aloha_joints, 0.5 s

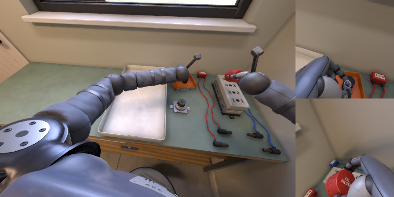R joints 80 40 -84 101 23 -78 147, 696 -172 222, 69 38 -61, 48 -87 0, 50, tips 16 13 124, 24 78 125, 7 78 126, -10 43 56, -22 42 51. L joints 65 19 -74 77 13 -65 131, 744 55 126, 56 -48 -68, -65 -76 0, 5, tips 15 -32 124, 16 -60 125, 7 -44 67, -10 -40 59, -21 -40 53. Torso joints 712. Base. Head 26 51. Camera 119 33 578, 56 28 -78, 44 -90 0
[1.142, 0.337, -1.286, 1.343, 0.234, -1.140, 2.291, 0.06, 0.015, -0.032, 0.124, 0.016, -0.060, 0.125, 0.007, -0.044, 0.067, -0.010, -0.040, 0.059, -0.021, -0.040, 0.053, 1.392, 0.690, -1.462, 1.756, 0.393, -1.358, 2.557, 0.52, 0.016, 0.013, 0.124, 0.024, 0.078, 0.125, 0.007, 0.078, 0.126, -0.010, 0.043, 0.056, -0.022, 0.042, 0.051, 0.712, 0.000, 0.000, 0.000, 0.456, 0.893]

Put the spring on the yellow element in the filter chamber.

[1.032, 0.392, -1.328, 1.806, 0.100, -1.590, 2.488, 0.00, 0.017, -0.043, 0.120, 0.018, -0.048, 0.121, 0.007, -0.045, 0.063, -0.011, -0.042, 0.056, -0.022, -0.042, 0.051, 1.392, 0.690, -1.463, 1.757, 0.393, -1.359, 2.558, 0.37, 0.018, 0.048, 0.115, 0.022, 0.061, 0.122, 0.007, 0.061, 0.121, -0.010, 0.043, 0.055, -0.022, 0.042, 0.050, 0.713, 0.000, 0.000, 0.000, 0.456, 0.893]
